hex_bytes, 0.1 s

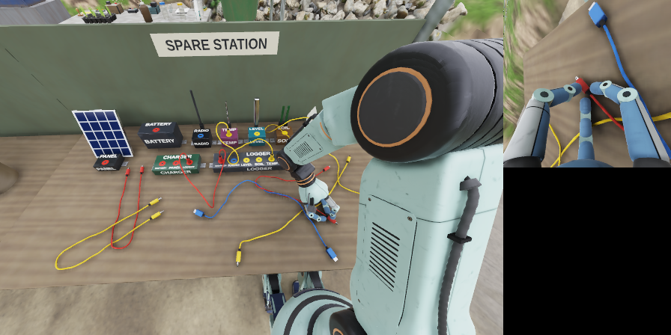R 259 566 206, 55 70 -46, -53 72 45, 18, tips 0 -18 147, 15 5 145, -15 5 145. Base. Head -3 54. Camera 582, 0 81 58, 100 0 0

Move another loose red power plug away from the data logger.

800800800800800800D7F80080080080581480480180E800800800800800800
